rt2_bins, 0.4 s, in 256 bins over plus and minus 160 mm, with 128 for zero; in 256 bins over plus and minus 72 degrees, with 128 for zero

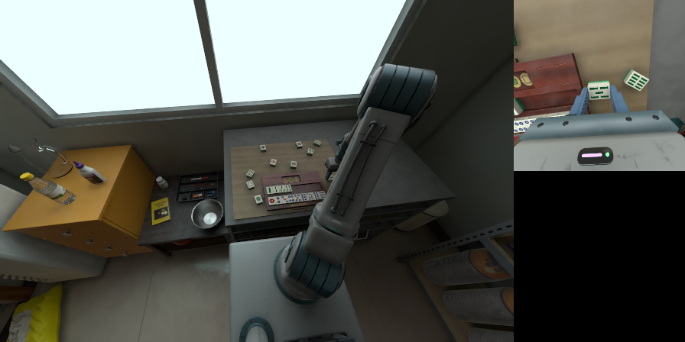R 437 -273 60, 1 0 -100, -6 -100 0, 39. Base. Camera -2 142 735, 61 -7 -79, -11 -99 0

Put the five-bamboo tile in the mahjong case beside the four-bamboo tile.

0 122 171 143 127 128 177 188 128 128 128
